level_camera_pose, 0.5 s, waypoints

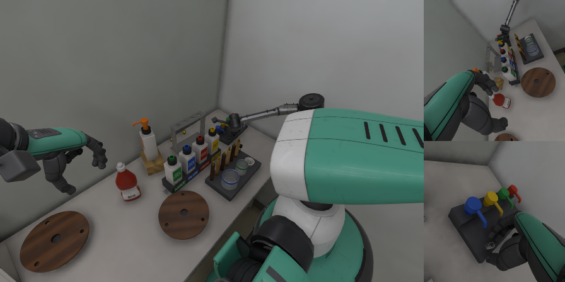R 155 759 837, 0 100 0, 21 0 98, 23, tips 15 28 125, 24 66 126, 6 66 125, -10 40 66, -21 39 59. L -234 336 237, 0 100 0, -37 0 -93, 53, tips 16 -13 125, 24 -81 126, 7 -81 126, -10 -40 66, -21 -39 60. Base. Camera 800, 5 69 72, 100 -7 0
R539690459500600500521500598023t500500500i500500500m500500500r500500500l500500500 L441584309500600500463500407053t500500500i500500500m500500500r500500500l500500500 B500500500

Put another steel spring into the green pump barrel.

R539690459500600500521500598008t500508500i500490500m500493500r500501499 L441584309500600500463500407054i500499500l499500499
